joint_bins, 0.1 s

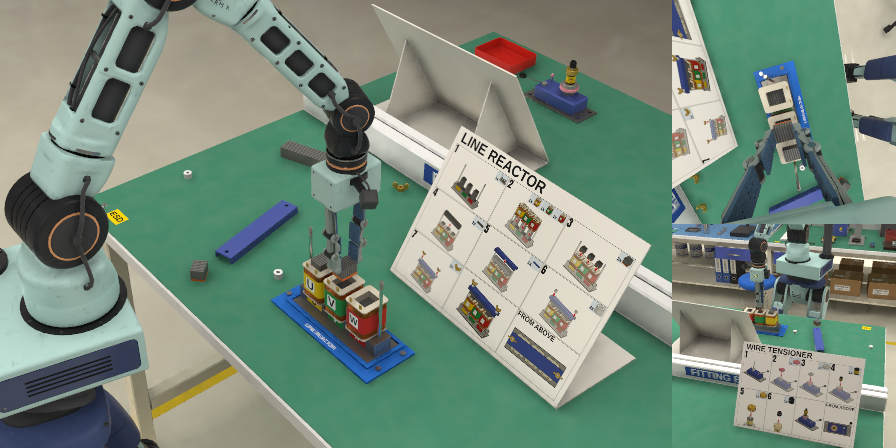R joints -11 27 -13 114 10 39 69, 469 4 160, 0 0 -100, -98 -22 0, 31. Torso joints 410. Base. Camera -105 -1092 1165, 36 71 -61, 89 -45 0

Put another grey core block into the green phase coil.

128 129 128 129 128 126 128 32 128 128 128 128
